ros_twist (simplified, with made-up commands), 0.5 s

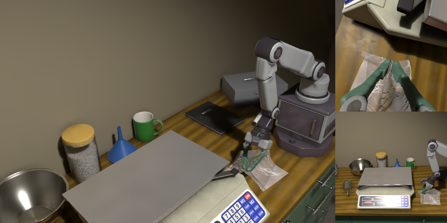R 362 -35 62, 48 -1 -88, 2 -100 2, 2. Camera 1148 411 844, -57 -63 -52, -72 69 -4

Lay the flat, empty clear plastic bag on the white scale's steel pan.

twist: {linear: {x: 0.026, y: -0.024, z: 0.213}, angular: {x: -0.11, y: 0.09, z: -0.10}}
gripper: {position: 0.004}
